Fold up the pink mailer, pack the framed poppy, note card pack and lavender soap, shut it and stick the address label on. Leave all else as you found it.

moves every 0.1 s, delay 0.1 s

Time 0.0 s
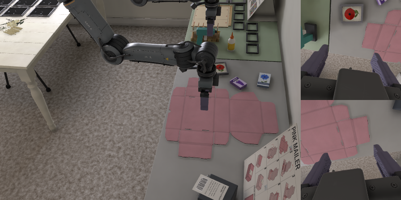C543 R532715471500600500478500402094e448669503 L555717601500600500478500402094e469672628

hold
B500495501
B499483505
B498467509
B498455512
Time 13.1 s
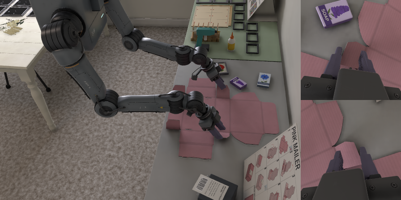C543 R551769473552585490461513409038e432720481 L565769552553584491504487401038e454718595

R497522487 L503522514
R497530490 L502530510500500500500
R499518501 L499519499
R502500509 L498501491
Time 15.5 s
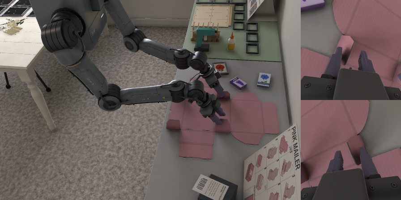C543 R553766490553585496461520410038e434719489 L561766535551585485505480402038e457716591

R462501477496500503500 L476501536504500501500
R456504467497500503500 L475504549504500501500
R458509458498500502500 L480510557503500501500
R463514453 L487515559502500501500
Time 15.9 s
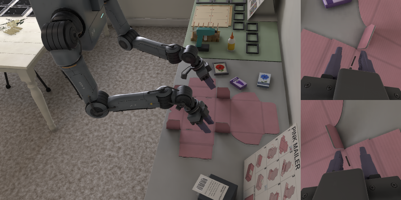C543 R536767477550586492461514409038e421723484 L550767553550586490505486401038e447721603

R468517450499500501500 L492517558
R473516455 L495516552
R481511466 L497512539
R488508479 L499507524
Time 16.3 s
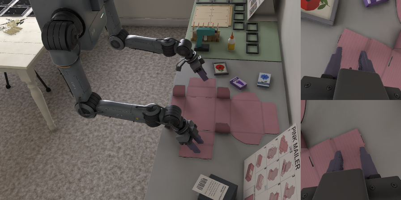C543 R524774456549587491461513409038e410724486 L546774577549587491505487401038e434724610

R495503491 L500503510
hold
hold
L500500500
Le505499514
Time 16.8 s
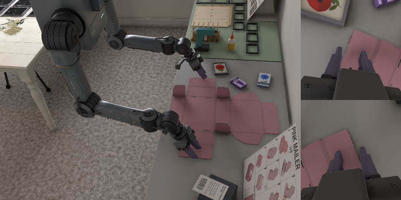C543 R522775452549587491461513409038e409724486 L545775581549587491505487401038e431724611

Le510497527
Le514495531
Le515493529
Le516492528
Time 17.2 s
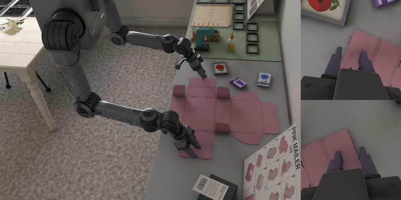C543 R522775452549587491461513409038e409724486 L545775581549587491505487401038e435722620

L500500499e518491527
L500500500500501500500e519489526
Le521487525
R500502500500500500512 L500502500500500500512e520487521
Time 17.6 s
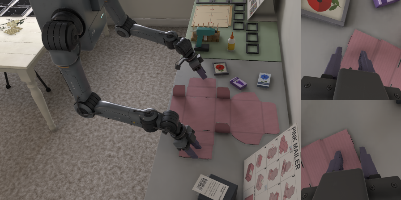C543 R522775452549587491461513409038e409724486 L545775581550586491505487401038e442718633

R501510501 L500510499e513492510
R501515503 L500516496e506497501
R501511505 L499511493
R502504508 L498502492
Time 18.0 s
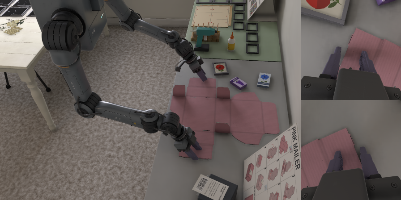C543 R522779453549587491461513409046e410724486 L545779580550586492505487401049e448714639

R502503511 L497502488
R502503513 L497502488
R501501510 L497500492
R501498508 L497497494
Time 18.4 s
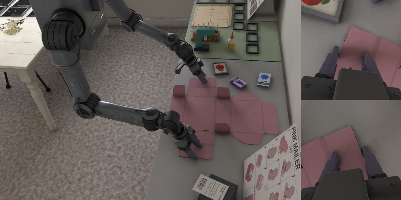C543 R523779455549587489460511409052e409724485 L545779577550586493505489401051e449715637

R501489508 L497488493
R502481510 L498480490
R504478513502499499500 L498477487
R504478515 L496477484
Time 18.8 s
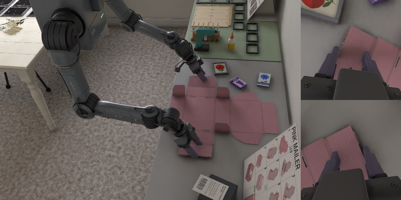C543 R523775456549587489460511409052e408724485 L545775577550586493505489401052e449715637

R504478518 L495477481
R503479517 L496478483
R501485505 L498485495
R498496490 L502497511
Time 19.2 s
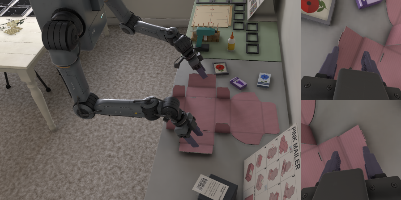C543 R524765462549587490461512409050e408724485 L544764571550586492505488401050e448716633

R496519481 L505519521
R495537477 L506537523e501493518
R496537485 L503538516e503494513
R498527495 L501527505e503497505
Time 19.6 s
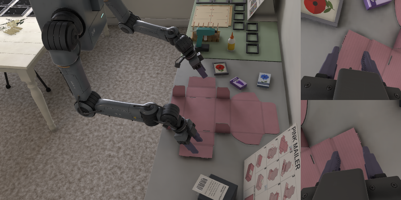C543 R523772455549587491461513409050e410724488 L545772578549587492505487401050e447716637

R500513504 L499513495
R502500510 L498500489
R503487511 L497486489
R503476510 L497476489
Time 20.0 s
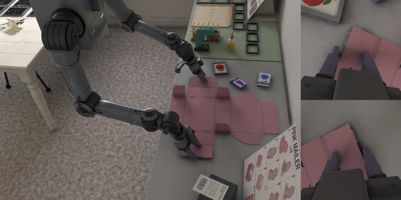C543 R523778456549587491461513409051e409724487 L545778577550586492505488401051e448715637

R504470516 L496470484
R504467520 L495467480
R505466523 L494466477
R506466527 L493466473
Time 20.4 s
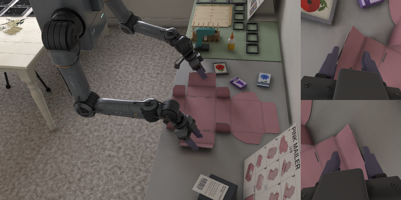C543 R524766461549587491461512409051e409724487 L544766572550586492505488401051e448716633

R508467535 L492467465
R510470543 L491470457
R512477550 L489477450
R511484545 L490484454
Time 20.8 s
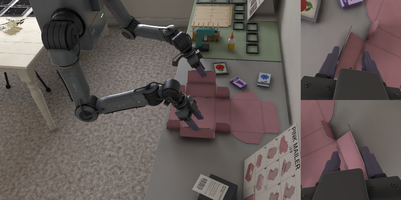C543 R526751476549587491461513409050e411723478 L541751557550586492505488401050e451718623

R502488512 L497487488
R495488480 L504487521
R492485473 L505485529
R493484479500498500500 L505484522500501500500
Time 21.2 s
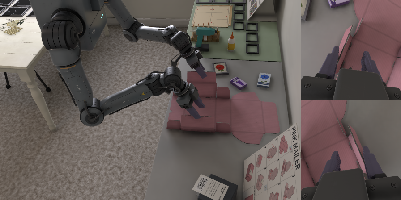C543 R528745482549587491461513409050e415723474 L540745551550586492505488401050e452719618

R494491492496492501500 L503491508501506500500
R490501508493484503500 L498501497502513500500
R483506519488473505500 L495507489504521499500
R478509526484464506500 L495509484505528499500e495502480
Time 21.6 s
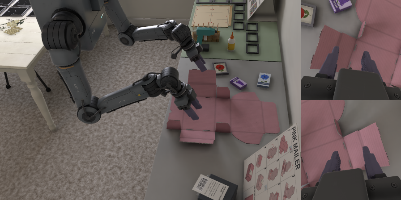C543 R524741479549587493473507404050e412723478 L541741555548587487494489401050e446721612

R476510529482459507500 L494510482506532499500e497501473
R475511530481458508500 L494510481506533499500e499499469
R475511530481457508500 L494511480505534499500e504496468
R475510531481456508500 L494511480505534499500e510493469
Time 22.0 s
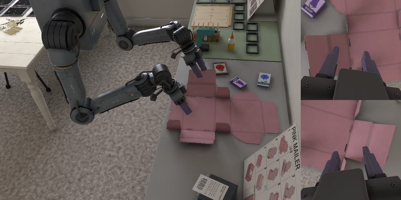C543 R513745491543590496533480408050e405724476 L538745548540588474450498414050e445721601

R475511532482457508500 L494511481506534499500e513491470
R475513531483459508500 L494513480506534499500e515489472
R478521529487466509500 L494520477505534500500e521489483
R483531527491475510500 L495528474503535501500
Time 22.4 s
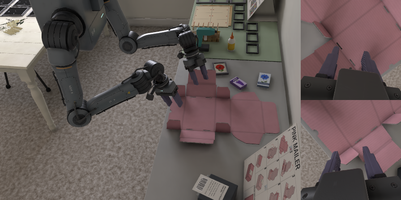C543 R501751504536593495583466457050e402723473 L536751538525590464413505452050e451717589

R489542525497485511500 L497537472501535502500
R493548521501494511500 L498541472499533503500
R495539515502498508500 L498535479499525503500
R497526509501500505500 L500523486500515502500
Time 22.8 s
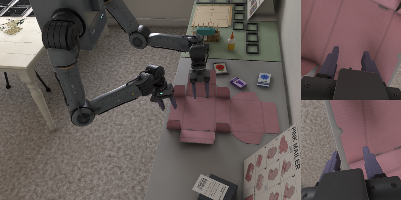C543 R495768515522597496596478483050e405723475 L534766526500591458400502504050e467711591

R498513504501500503500 L500511493500507501500
hold
L500501501
hold
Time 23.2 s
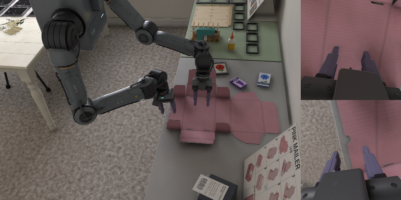C543 R494775517517598497597483483050e406724477 L534772522492591459402500519050e474706590

R500501500500501500480 L500502500500499500532
R501506500500500500500 L501512500
R503511499 L500522501
R503512499 L497522502
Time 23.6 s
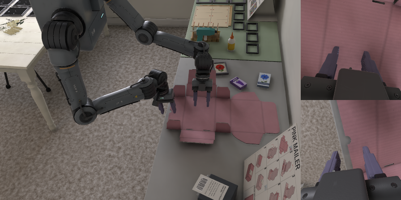C543 R494776517517599497597483483050e407724477 L535775522493591459402500517050e474706590

R502511499 L495516502
R502508499 L495512501
R500505499
R501504500 L488512502
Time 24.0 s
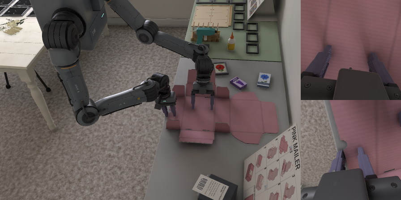C543 R496781517517599497597483483030e409723475 L536780522493591458401501517081e474706591

R505504499 L488512502
R509504498 L488513502
R512503497 L488513502
R512501497
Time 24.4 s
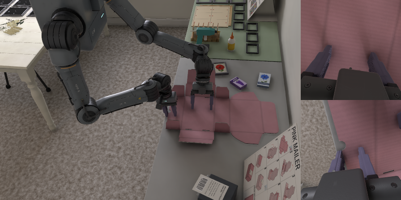C543 R497781517515599497598485484033e410723478 L535779522493591458401500517080e474706591

R511499497 L490513502
R512494497
R513488496499501495506
R513483497499500493500
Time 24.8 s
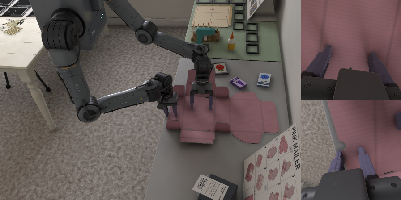C543 R498781516513599497598486484033e410724479 L534779522493591458401500517080e473706591

R510482499500501493500
R502485499499500495500
R501486499499500494500
R491490502499500494500
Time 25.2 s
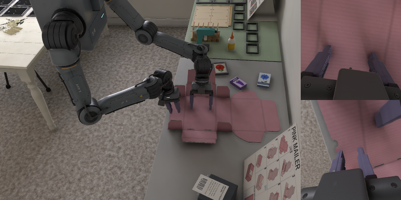C543 R502773516522597496596477484030e412723475 L534780523493591458402500517081e473707591

R480498504499500495500
R480508504499500496500
R486516502499500496500
R492520501499500497500
